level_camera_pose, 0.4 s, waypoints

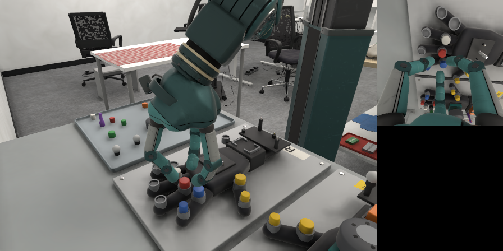R -8 248 316, 0 100 0, 98 0 22, 27, tips 0 -22 153, 19 11 152, -19 11 152. Base. Camera 332, -1 47 88, 100 3 0
R498562329500600500598500522027t500500500i500500500m500500500 B500500500

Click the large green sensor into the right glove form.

R469561355500600500598500519028m499500500
